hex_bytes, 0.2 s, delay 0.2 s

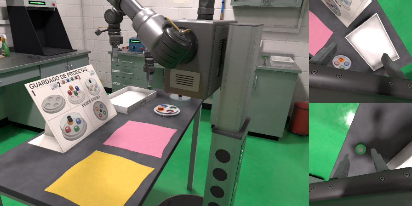R -23 472 1666, 0 100 0, 33 0 -94, 51. L -206 234 1268, -1 100 1, -23 -1 97, 110. Base. Camera 532, 1 36 93, 100 -3 0

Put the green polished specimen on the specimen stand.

7FB7FC8718008008008A5800800800800800800000800800800
